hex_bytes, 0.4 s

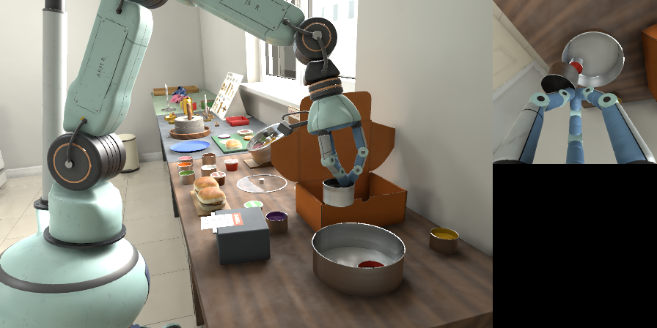R 171 240 646, 19 95 -26, 72 5 70, 0, tips 0 -8 146, 6 4 146, -4 4 146. Base. Camera 444, -2 30 95, 100 5 0

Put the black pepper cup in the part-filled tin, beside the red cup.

8ED81BBAE8097FF815E2F800800800800800800800800800800800800
